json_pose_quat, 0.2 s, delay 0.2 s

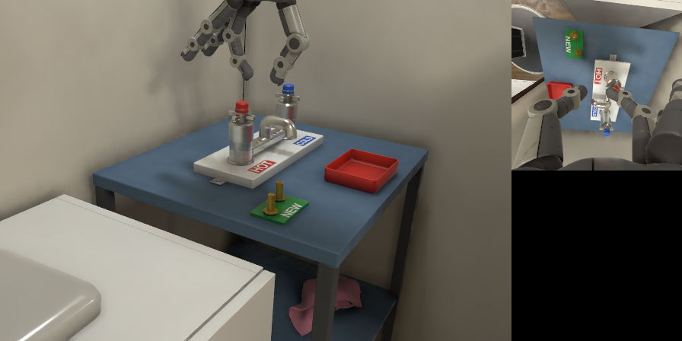R 642 88 206, 0 0 -100, 98 19 0, 33, tips 0 -29 176, 30 125 157, 0 27 178, -30 125 157. Base. Camera 128 739 369, 57 -72 -38, -77 -64 4
{"arm": {"position": [0.642, 0.088, 0.206], "rotation": [0.001, 0.638, 0.770, -0.001], "gripper": 0.033, "thumb": [0.000, -0.029, 0.176], "index": [0.030, 0.125, 0.157], "middle": [0.000, 0.027, 0.178], "ring": [-0.030, 0.125, 0.157]}, "base": [0.000, 0.000, 0.000]}

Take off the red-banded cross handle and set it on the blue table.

{"arm": {"position": [0.641, 0.088, 0.207], "index": [0.030, 0.124, 0.157], "ring": [-0.030, 0.124, 0.157]}, "base": [0.057, -0.001, -0.025]}
